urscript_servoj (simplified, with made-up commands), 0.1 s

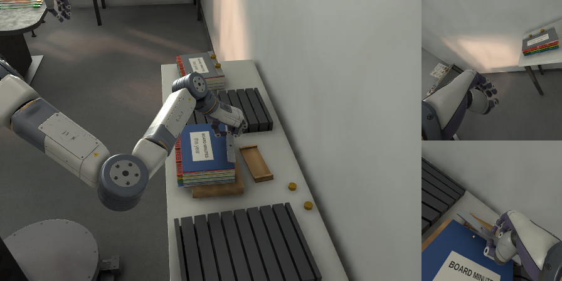R joints 23 63 -21 104 31 -80 63, 548 -488 117, 4 -4 -100, 76 -65 6, 7, tips 18 31 107, 18 61 109, 6 45 63, -10 43 56, -22 42 51. L joints 44 64 -23 131 53 -89 46, 500 290 283, 17 0 -99, -99 0 -17, 10, tips 15 -35 124, 21 -59 126, 4 -60 125, -12 -60 121, -28 -62 109. Torso joints 650. Base. Camera -105 -1003 818, 56 51 -65, 68 -74 0
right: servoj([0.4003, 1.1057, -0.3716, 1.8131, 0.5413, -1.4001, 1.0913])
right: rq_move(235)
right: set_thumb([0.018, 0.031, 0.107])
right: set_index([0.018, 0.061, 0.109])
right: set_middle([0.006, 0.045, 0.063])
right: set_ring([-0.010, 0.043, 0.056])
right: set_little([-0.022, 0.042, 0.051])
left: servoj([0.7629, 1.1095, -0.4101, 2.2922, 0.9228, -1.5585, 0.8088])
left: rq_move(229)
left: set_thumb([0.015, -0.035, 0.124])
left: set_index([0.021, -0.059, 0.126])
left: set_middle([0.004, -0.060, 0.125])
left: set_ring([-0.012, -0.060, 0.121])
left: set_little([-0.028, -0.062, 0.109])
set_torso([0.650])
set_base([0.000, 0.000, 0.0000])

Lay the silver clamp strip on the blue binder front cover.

right: servoj([0.3324, 1.1357, -0.3756, 1.8755, 0.4561, -1.3337, 1.1253])
right: rq_move(255)
right: set_thumb([0.017, 0.035, 0.104])
right: set_index([0.020, 0.051, 0.104])
right: set_middle([0.006, 0.044, 0.064])
right: set_ring([-0.011, 0.043, 0.056])
right: set_little([-0.021, 0.041, 0.052])
left: rq_move(228)
left: set_thumb([0.015, -0.034, 0.124])
left: set_little([-0.028, -0.063, 0.109])
set_base([0.000, 0.000, -0.0001])
